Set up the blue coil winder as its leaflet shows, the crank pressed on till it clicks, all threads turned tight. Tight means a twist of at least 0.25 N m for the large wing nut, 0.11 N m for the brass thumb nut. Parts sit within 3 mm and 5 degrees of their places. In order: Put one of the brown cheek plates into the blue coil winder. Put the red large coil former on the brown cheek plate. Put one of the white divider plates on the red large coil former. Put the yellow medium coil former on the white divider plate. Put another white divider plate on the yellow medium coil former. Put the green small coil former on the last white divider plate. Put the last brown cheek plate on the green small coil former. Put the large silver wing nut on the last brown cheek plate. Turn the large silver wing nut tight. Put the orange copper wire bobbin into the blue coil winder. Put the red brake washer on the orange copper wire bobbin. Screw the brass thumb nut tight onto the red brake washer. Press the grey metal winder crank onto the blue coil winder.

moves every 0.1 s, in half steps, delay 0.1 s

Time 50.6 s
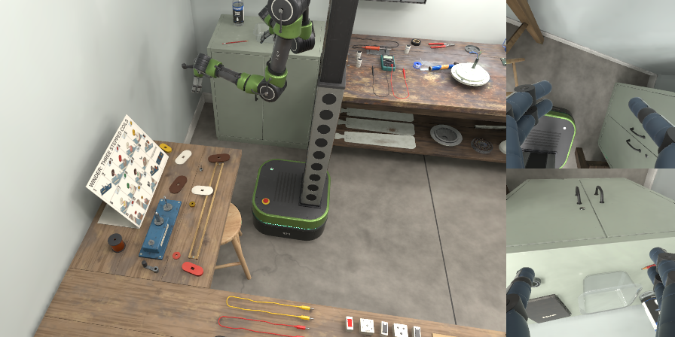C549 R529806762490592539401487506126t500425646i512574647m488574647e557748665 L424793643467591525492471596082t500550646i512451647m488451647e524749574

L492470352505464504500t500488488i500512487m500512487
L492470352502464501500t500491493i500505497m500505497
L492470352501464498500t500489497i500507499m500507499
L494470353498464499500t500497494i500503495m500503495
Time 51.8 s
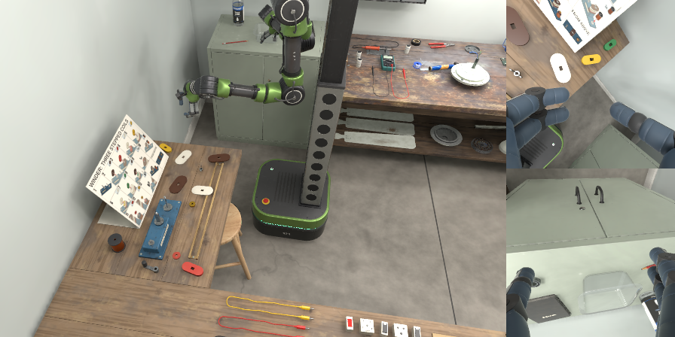C549 R529806762490592539401487506126t500425646i512574647m488574647e557748665 L419779574456590504442468575041t500528631i512470633m488471633e537749573

L492470352499462498500
L490470352500462494500
L490468352501464488500
L490470360505466476500
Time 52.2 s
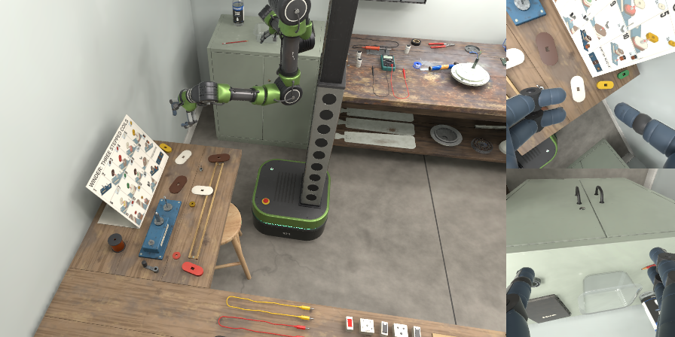C549 R529806762490592539401487506126t500425646i512574647m488574647e557748665 L417775551458590496428469562050t500533631i512467632m488467632e530750572

L488474372507470467500
L489476387512474458500
L490478402515476454500
L493478415515480454500
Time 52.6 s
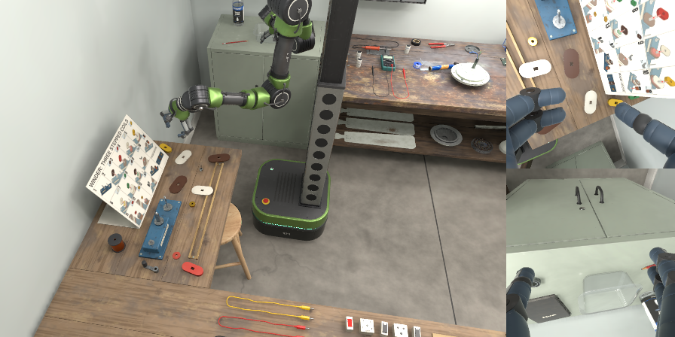C549 R529806762490592539401487506126t500425646i512574647m488574647e557748665 L415771531475597495415480548050t500534631i512467632m488467632e514748563

L495482428515482461500
L498486449510488472500
hold
hold
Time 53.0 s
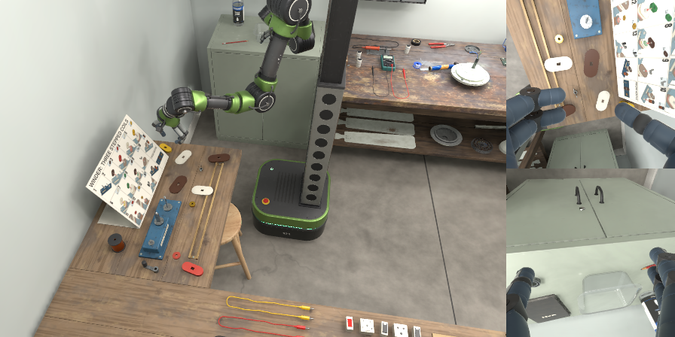C549 R529806762490591539401487506126t500425646i512574647m488574647e557748665 L414769520495600501408495539050t500534631i512467632m488467632e502744555

hold
hold
hold
hold
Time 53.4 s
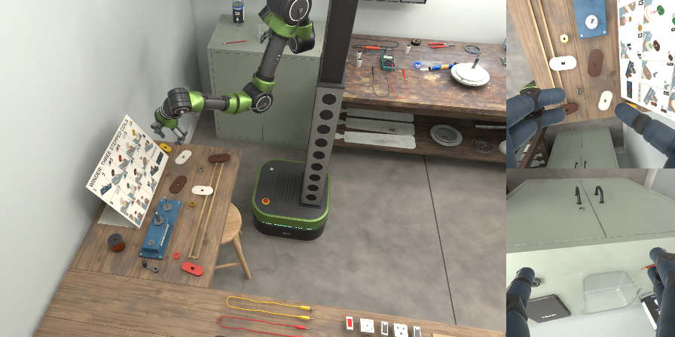C549 R529806762490591539401487506126t500425646i512574647m488574647e557748665 L415769519497600501408496538050t500534631i512467632m488467632e502744554

L502498501
L504496501
hold
hold
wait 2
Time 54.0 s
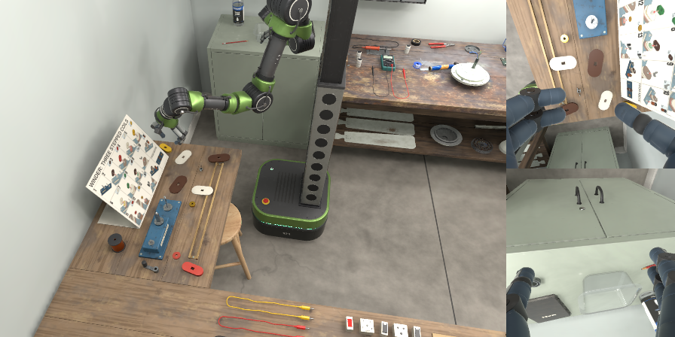C549 R529806762490591539401487506126t500425646i512574647m488574647e557748665 L415769519497600501408496538050t500534631i512467632m488467632e502744554

R502502501 L502500501
R502508501e500508500 L502506501e498508499
R502518501e500518500 L502516501e498518499
R502528501e500530500 L502528501e498530499
R502540501e500542500 L502538501e498540499
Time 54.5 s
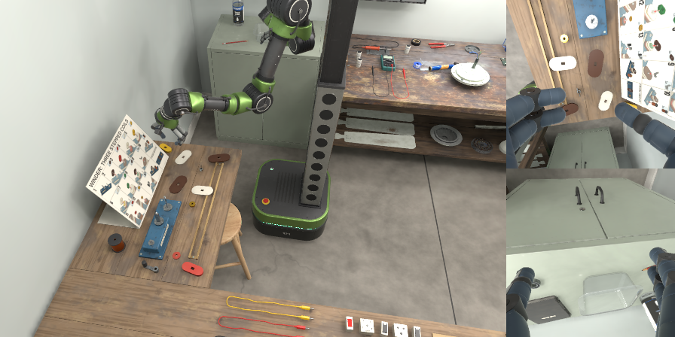C549 R529808762490591539401487506126t500425646i512574647m488574647e557750665 L415771519497600501408496538050t500534631i512467632m488467632e502746554

R502550501e500550500 L502548501e500550500
R502562501e500556500 L502560501e502556501
R502568501e500558500 L504566501e502558501
R502568501e500558500 L504568501e502558501
